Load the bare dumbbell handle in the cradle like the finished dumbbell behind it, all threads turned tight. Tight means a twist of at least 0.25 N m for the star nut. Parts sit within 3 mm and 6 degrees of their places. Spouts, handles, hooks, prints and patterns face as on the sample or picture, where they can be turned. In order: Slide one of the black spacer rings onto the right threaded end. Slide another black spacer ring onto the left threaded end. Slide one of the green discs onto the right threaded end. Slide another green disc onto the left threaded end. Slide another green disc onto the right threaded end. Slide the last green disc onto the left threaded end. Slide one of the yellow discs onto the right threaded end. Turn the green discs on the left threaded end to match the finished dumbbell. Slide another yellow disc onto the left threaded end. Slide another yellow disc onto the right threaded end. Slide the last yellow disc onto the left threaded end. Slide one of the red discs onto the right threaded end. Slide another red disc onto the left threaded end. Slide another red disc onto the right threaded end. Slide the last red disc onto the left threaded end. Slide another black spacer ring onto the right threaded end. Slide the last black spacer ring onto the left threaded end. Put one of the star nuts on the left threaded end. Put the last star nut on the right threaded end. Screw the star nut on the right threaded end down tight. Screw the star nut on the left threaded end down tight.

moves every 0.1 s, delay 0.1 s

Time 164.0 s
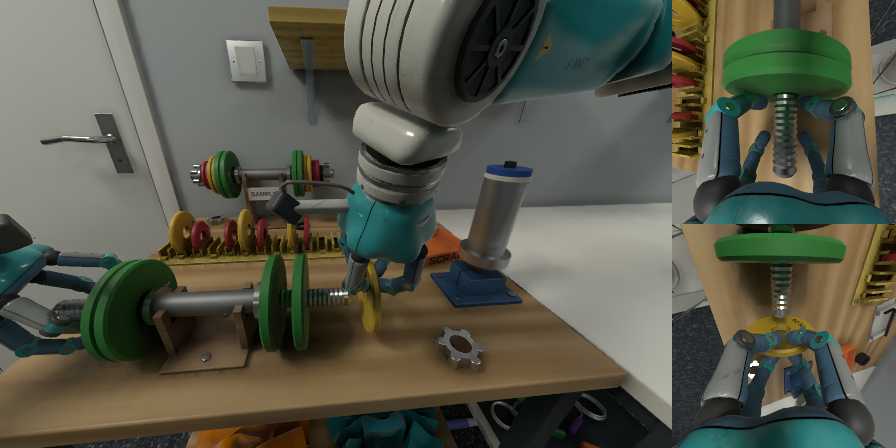C523 R510539301497594534565476572011t500488622i512500622m500512622r488500622e578479312 L430551300556576533564485425051t500531623i532500623m500467623r467500623e363496222 E486524

Rt500517489i470500477m501471478r528500478 L494491496t500505501
Rt500517490m501471478 L493478490t500503501
Rm501471478 L494466486t500499500
Rm501471478 L496463485t500497499
Rm501471478 L498466487
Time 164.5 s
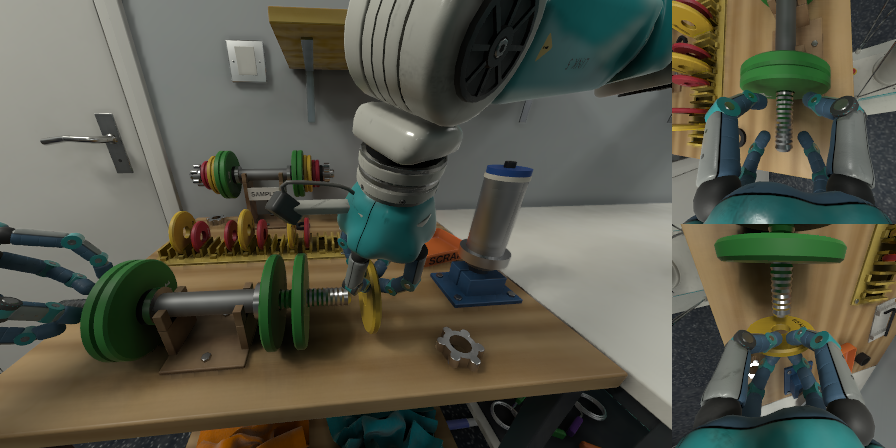C523 R510539301497594534565476572011t500488622i512500622m500512622r488500622e578479312 L427538295556576533564486425054t500534624i533500623m500467623r467500623e359488217 E486524

Rm501471478 L499475490
Rm501471478 L499485494
Rm501471478 L499493497
Rm502471478
Rm502471478
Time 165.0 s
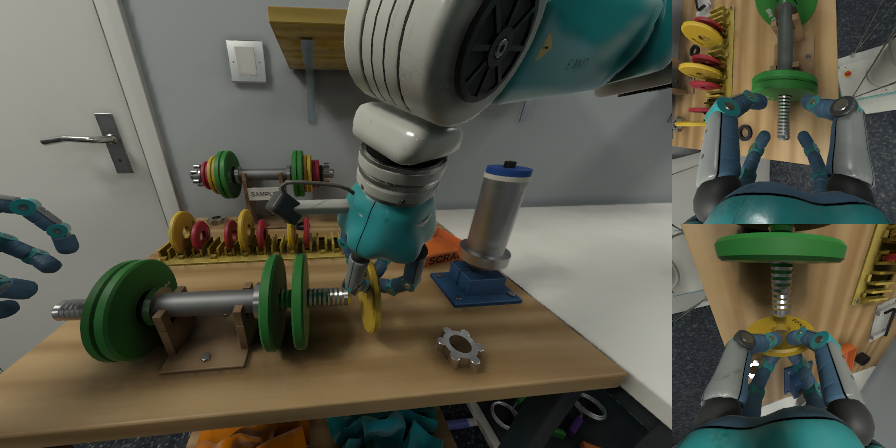C523 R510539301497594534565476572011t500488622i512500622m500512622r488500622e578479312 L427531292556576533564485425052t500533623i533500623m500467623r467500623e358483214 E486524

Rm502471478 L501499499
Rm502471478 Lt500510500i497500500m500490500r503500500
Rm502471478 Lt500521500m500486501
Rm502471478 Lm500486501
Rm502471478 Lt500521498m500486500
Rm502471478 Lt500521495m500486499
Rm502471478 Lt500521494m500486498
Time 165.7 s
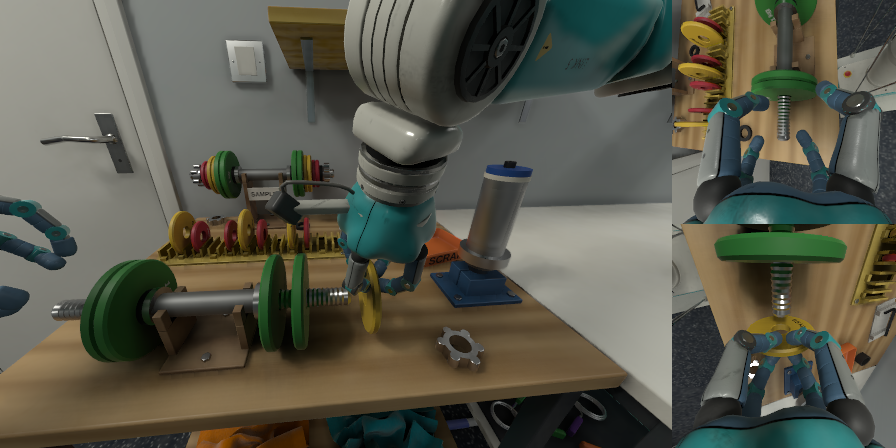C523 R510539301497594534565476572011t500488622i512500622m500512622r488500622e578479312 L427531292556576533564485425092t500557622i530500623m500451624r470500623e358483214 E486524

Rm502471478 Lt500516495m500486498
Rm502471478 Lt500510497m500486497
Rm502471478 Lt500507498m500486496
Rm502471478 Lt500506498m500486495
Rm502471478 Lt500506499m500487495
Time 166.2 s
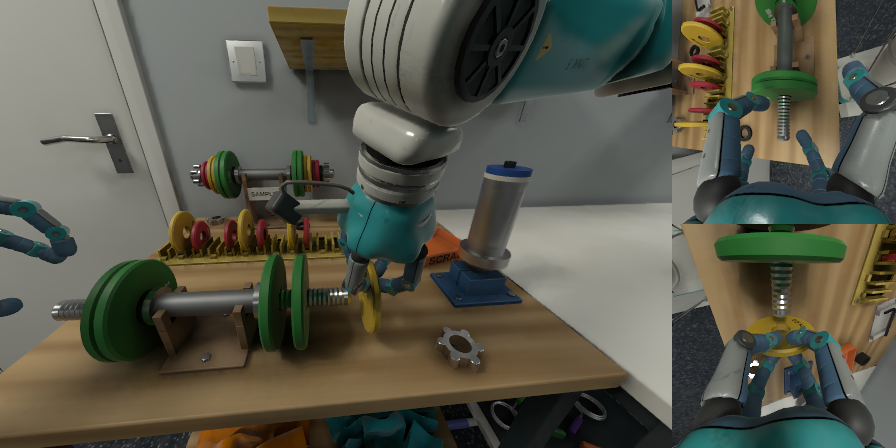C523 R510539301497594534565476572011t500488622i512500622m500512622r488500622e578479312 L427531292556576533564485425126t500578616i530500623m500431621r470500623e358483214 E486524

Rm502471478 Lt500506498m500487494
Rm502471478 Lt500506498m500490495
Rm502471478 L500498499500501501500t500506497m500492496
Rm502471478 L502498499500503504500t500506497m500494497
Rm502471478 L506498498501506508500t500506497
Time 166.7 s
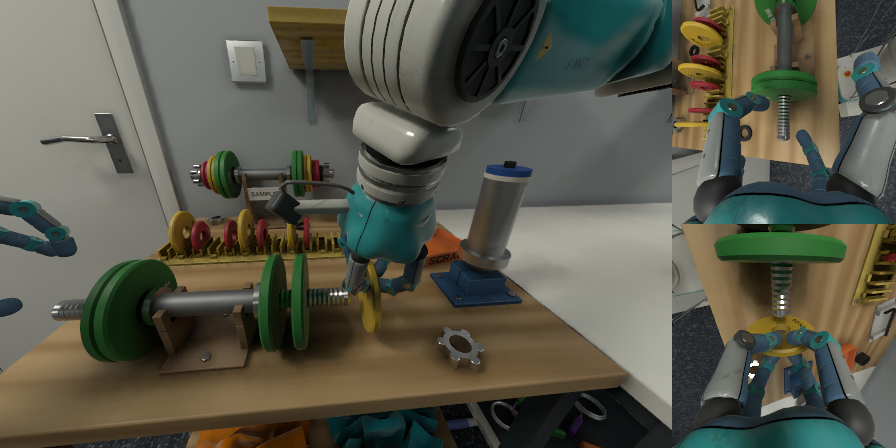C523 R510539301497594534565476572011t500488622i512500622m500512622r488500622e578479312 L427531292555577533564486424126t500587613i530500623m500416614r470500623e358483215 E486524

R501498499m502471478 L511498497501511515500t500505497m500496498
Rm502471478 L514498496501515522500t500505497m500496498
Rm502471478 L516498496502517525500t500505496m500496498
Rt501516490m502471478 L517498495502518525500t500505496m500496498
Rm502471478 L517498494502518525500t500505497m500496498
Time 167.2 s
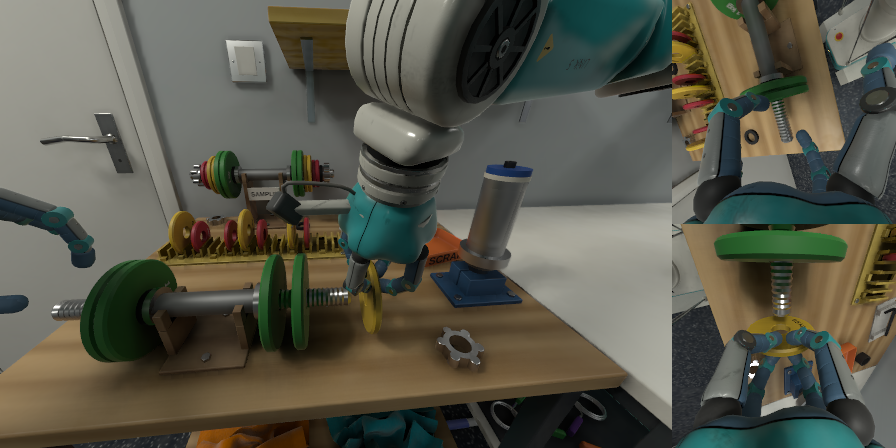C523 R511539301497594534565476572011t500488622i512500622m500512622r488500622e578479312 L433531290536590524547505412126t500593610i530500623m500411612r470500623e361482228 E486524

Rm502471478 L517498495502517525500m500496498
Rm502471478 L515501496503515522500t500505496m500496498
Rt501516490m502471478 L512505496505512518500t500504496m500496497
Rt501516490m502471478 L507513495509507512500t500502497m500496496
Rt501516490m502471478 L503521496513503506500m500497497
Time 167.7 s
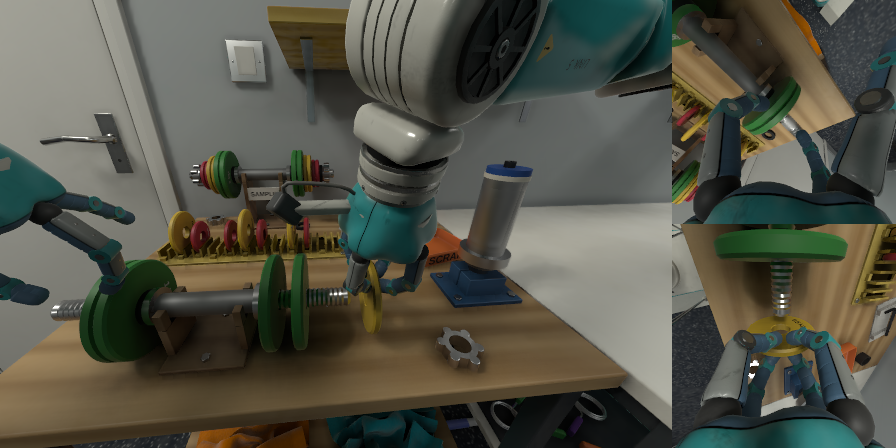C523 R511539301497594534565476572011t500488622i512500622m500512622r488500622e578479312 L441533288500597525510525404126t500601604i530500623m500405609r470500623e374482249 E486524

Rt501516490m502471478 L501524497514501502500t500499500m500497498
Rt501516490m502471478 L501524497514500501500t500498501
Rt501516490m502471478 L501520497512500501500
Rt501516490m502471478 L501514498509500500500
Rt501516490m502471478 L501507499505500500500
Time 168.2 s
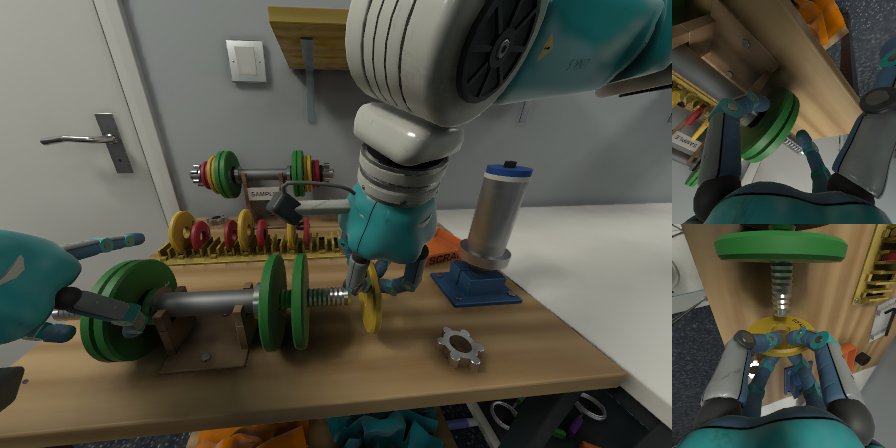C523 R511539301497594534565476572011t500488622i512500622m500512622r488500622e578479312 L441546287496588547507548412126t500598605i530500623m500401606r470500623e373493245 E486524

Rt501516490m502471478 L500502499
Rt501516490m503471478
Rt501516490m503471478
Rt501516490m503471478
Rt501516490m503471478
Rt501516490m503471478
Rt501516490i470500476m503471478
Rt501516490m503471478
Rt501516490m503471478
Rt501516490m503471478
Rt501516490m503471478
Rt501516490m503471478
Rt501516490m503471478 L500499500
Rt501516490m503471478
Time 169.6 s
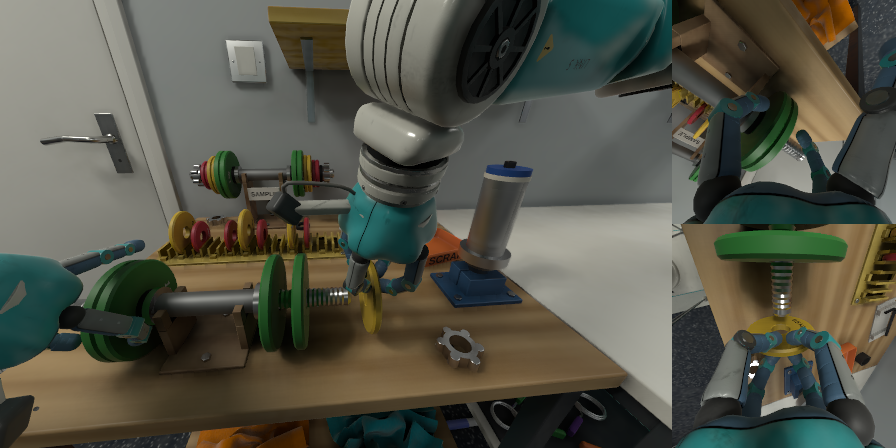C523 R511539301497594534565476572011t500488622i512500622m500512622r488500622e578479312 L441547288496587550507550414126t500598606i530500623m500401606r470500623e373493245 E486524

Rt501516490m503471478 L500499499
Rt501516490m503471478
Rt501516490m503471478
R499497499t501516490m503471478
R497498499t501516490m503471478
R495498499t501516490m503471478
R495499500501501499500t501516490m503471478
